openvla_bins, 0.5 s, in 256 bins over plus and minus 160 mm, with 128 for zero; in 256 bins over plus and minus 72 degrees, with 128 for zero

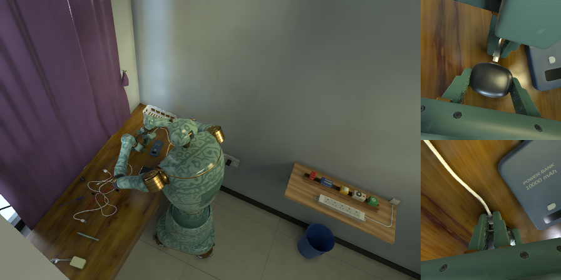R -465 21 2233, -27 71 65, 77 57 -30, 10. L -499 54 2209, 18 25 95, 78 55 -29, 63. Base. Camera 2120, 12 -59 -80

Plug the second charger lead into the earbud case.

123 135 122 128 128 128 12 128 128 128 128 128 128 122 128 128 128
